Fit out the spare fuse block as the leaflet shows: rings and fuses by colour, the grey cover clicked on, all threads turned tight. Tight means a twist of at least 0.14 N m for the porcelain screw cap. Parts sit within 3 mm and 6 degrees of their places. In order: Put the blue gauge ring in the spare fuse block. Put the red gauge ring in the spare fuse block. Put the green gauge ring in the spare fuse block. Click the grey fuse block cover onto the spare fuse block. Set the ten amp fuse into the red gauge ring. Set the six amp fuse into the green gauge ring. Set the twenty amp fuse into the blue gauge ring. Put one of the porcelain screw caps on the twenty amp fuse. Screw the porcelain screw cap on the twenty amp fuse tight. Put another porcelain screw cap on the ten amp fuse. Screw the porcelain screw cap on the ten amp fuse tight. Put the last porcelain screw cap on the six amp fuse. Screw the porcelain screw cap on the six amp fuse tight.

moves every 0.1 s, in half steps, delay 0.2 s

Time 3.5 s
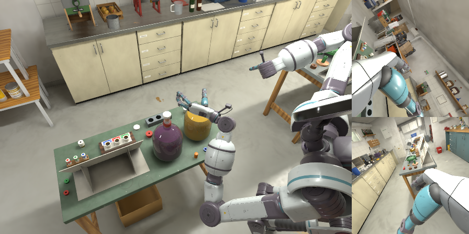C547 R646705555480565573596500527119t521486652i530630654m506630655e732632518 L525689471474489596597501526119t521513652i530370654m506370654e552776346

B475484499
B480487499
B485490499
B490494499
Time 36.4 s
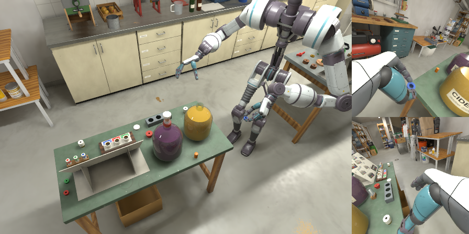C547 R523742576493576435400500510119t521486652i530630654m506630655e606721710 L617754488429570500500499600010t522463653i523421654m509446584e769736508

B499488509
B498486510
B498484512
B498483513
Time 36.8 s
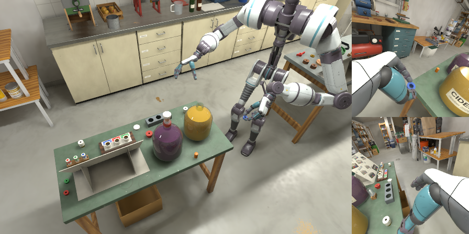C547 R520742576495576435400500507119t521486652i530630654m506630655e600721712 L617754489429570499498499600010t522463653i523421654m509446584e768736514

B498481514
B497480515
B497478516
B497477517
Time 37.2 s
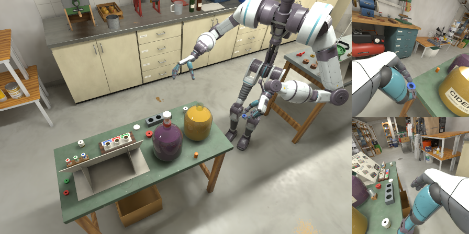C547 R517742575497576435400500504119t521486652i530630654m506630655e593721714 L616754492429570496494499600010t522463653i523421654m509446584e767736521

B497475518
B497474519
B497473520
B497472521
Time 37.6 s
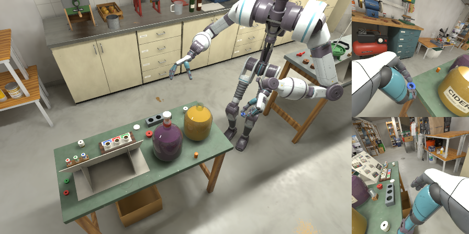C547 R511742574501576435400500498119t521486652i530630654m506630655e577721717 L614754497429570492489499599010t522463653i523421654m509446584e763736535

B496470522
B496469523
B496467524
B497466525
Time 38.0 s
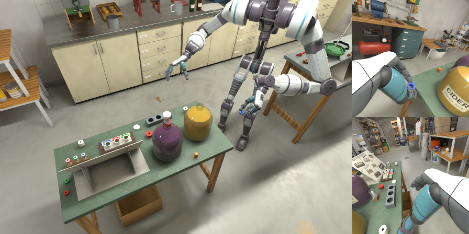C547 R505742573505576435400500493119t521486652i530630654m506630655e566721719 L613754501430570489483499599010t522463653i523421654m509446584e760736546

B496465526
B496465526
B496464527
B496463528
